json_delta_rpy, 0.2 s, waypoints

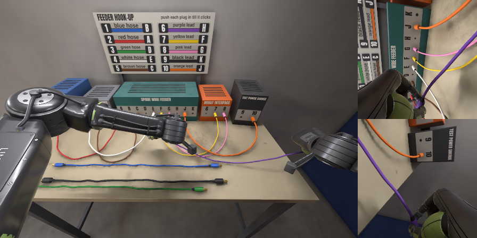R 437 -480 112, 10 -70 -71, 99 13 1, 3, tips 15 34 124, 16 59 126, 7 45 63, -10 43 56, -22 42 51. L 510 117 115, 16 69 -71, -97 22 -1, 3, tips 15 -34 124, 16 -58 126, 7 -45 63, -10 -43 56, -22 -42 51. Base. Camera 108 -1 515, 79 1 -62, 1 -100 0

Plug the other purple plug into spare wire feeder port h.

{"right": {"position": {"x": 19.6, "y": 30.3, "z": 70.0}, "rotation": {"roll": -0.8, "pitch": -5.3, "yaw": 8.3}, "grip": 0.01, "thumb": {"thumb_x": 0.8, "thumb_y": 12.7, "thumb_z": -3.9}, "index": {"index_x": 2.1, "index_y": -14.4, "index_z": -4.9}, "middle": {"middle_x": -0.1, "middle_y": 0.1, "middle_z": 0.5}, "ring": {"ring_x": 0.6, "ring_y": -1.3, "ring_z": 0.2}, "little": {"little_x": 0.4, "little_y": 0.0, "little_z": -0.1}}, "left": {"position": {"x": 0.1, "y": -10.0, "z": 60.0}, "rotation": {"roll": -0.6, "pitch": 2.2, "yaw": -7.5}, "grip": 0.00, "thumb": {"thumb_x": 2.0, "thumb_y": -13.3, "thumb_z": -4.3}, "index": {"index_x": 2.3, "index_y": 13.4, "index_z": -5.1}, "middle": {"middle_x": -0.1, "middle_y": 0.8, "middle_z": -0.4}, "ring": {"ring_x": -0.1, "ring_y": -0.3, "ring_z": -0.3}, "little": {"little_x": 0.8, "little_y": 0.8, "little_z": -0.1}}, "base": {"forward": -0.5, "left": 0.6, "turn_left": 0.0}}
